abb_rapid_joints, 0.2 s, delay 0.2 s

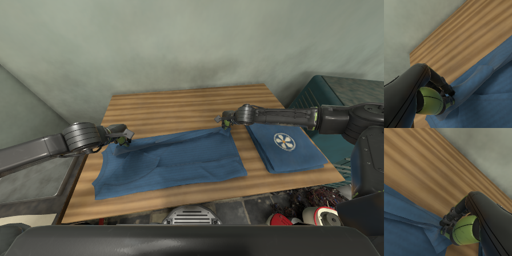R joints 86 43 -113 100 42 -48 75, 541 -179 45, 1 0 -100, 99 12 1, 0, tips 14 39 125, 22 50 126, 5 50 126, -13 47 122, -28 49 109. L joints 56 77 -70 138 -139 73 -108, 385 278 124, -2 0 -100, -99 -11 2, 0, tips 14 -43 124, 21 -53 126, 2 -49 126, -13 -47 122, -28 -49 110. Torso joints 433. Base. Head 0 52. Camera 98 1 595, 62 0 -79, 0 -100 0
T_ROB_R: MoveAbsJ [86.3,43.0,-113.5,99.8,41.6,-47.7,75.4], vmax, fine, tool0;
T_ROB_R: g_MoveTo 0.0;
T_ROB_R: Set_thumb [13.9,38.7,124.6];
T_ROB_R: Set_index [21.9,50.5,125.7];
T_ROB_R: Set_middle [5.4,50.2,125.8];
T_ROB_R: Set_ring [-12.7,47.4,121.8];
T_ROB_R: Set_little [-28.0,48.5,109.2];
T_ROB_L: MoveAbsJ [55.6,76.8,-70.0,137.5,-139.2,73.2,-107.8], vmax, fine, tool0;
T_ROB_L: g_MoveTo 0.0;
T_ROB_L: Set_thumb [14.0,-42.7,124.3];
T_ROB_L: Set_index [21.0,-53.2,126.0];
T_ROB_L: Set_middle [1.7,-49.3,125.5];
T_ROB_L: Set_ring [-12.9,-46.8,122.0];
T_ROB_L: Set_little [-28.0,-48.9,109.5];
Set_torso [432.8];
Set_base [0.0,0.0,0.0];
Set_head [0.1,51.7];

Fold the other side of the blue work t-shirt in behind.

T_ROB_R: MoveAbsJ [85.0,43.9,-113.4,101.3,39.4,-48.2,76.9], vmax, fine, tool0;
T_ROB_R: Set_thumb [21.6,83.9,96.5];
T_ROB_R: Set_index [17.6,22.6,110.8];
T_ROB_R: Set_middle [4.9,35.8,117.5];
T_ROB_R: Set_ring [-12.6,47.7,121.8];
T_ROB_R: Set_little [-27.9,48.5,109.2];
T_ROB_L: MoveAbsJ [49.4,78.7,-73.6,141.4,-146.2,71.5,-102.4], vmax, fine, tool0;
T_ROB_L: Set_thumb [21.5,-85.5,96.9];
T_ROB_L: Set_index [19.0,-26.7,112.0];
T_ROB_L: Set_middle [5.7,-36.9,118.4];
T_ROB_L: Set_ring [-12.9,-47.6,121.2];
T_ROB_L: Set_little [-27.9,-49.6,109.5];
Set_base [-0.1,-0.1,0.0];
